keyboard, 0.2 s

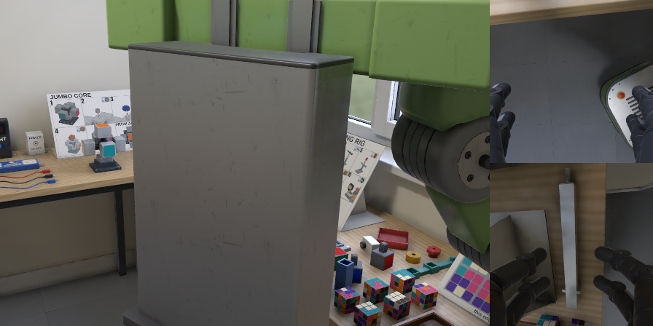R 792 603 802, -10 98 18, 44 21 -87, 51, tips 18 -34 147, 18 33 147, -18 33 147, -18 -33 147. L -7 636 1079, 23 96 19, 41 8 -91, 126, tips 18 74 147, 18 -74 147, -18 -74 147, -18 74 147. Base. Camera 680, 1 31 95, 100 -3 0

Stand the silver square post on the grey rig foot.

R> r1 s1
